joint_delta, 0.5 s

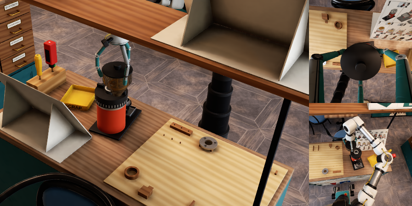R joints 99 42 -80 80 -87 106 -26, 574 -201 1143, 0 0 -100, -42 -91 0, 104, tips 0 -58 199, 51 30 200, -50 30 200. Torso joints 402. Base. Camera 1653 625 1991, -70 -42 -58, -55 83 6

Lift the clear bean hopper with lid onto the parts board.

R449349477371455428396485t500525498i468479495m531480496 B500500500
